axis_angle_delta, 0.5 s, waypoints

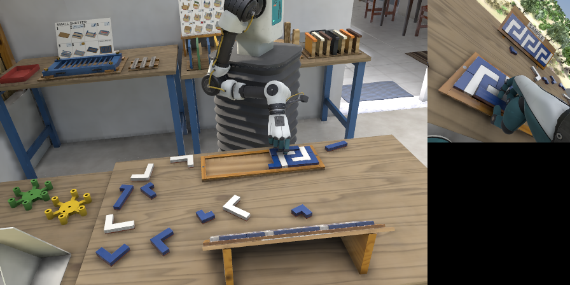R 264 -329 841, -2 1 -100, 57 -82 -2, 8, tips 18 30 107, 20 62 109, 6 45 63, -10 43 56, -22 42 51. Base. Camera 707 -1300 1536, -53 67 -52, 81 58 -8

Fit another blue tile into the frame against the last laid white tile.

position: 0.1 -0.2 0.0; rotation: 0.20 0.72 -0.66 0.1; gripper: 0.0; thumb: 0.1 1.0 -0.5; index: 0.1 -1.2 -0.7; middle: 0.0 -0.1 0.1; ring: 0.1 -0.1 0.1; little: 0.1 0.0 0.1
base: 0.0 0.0 0.0
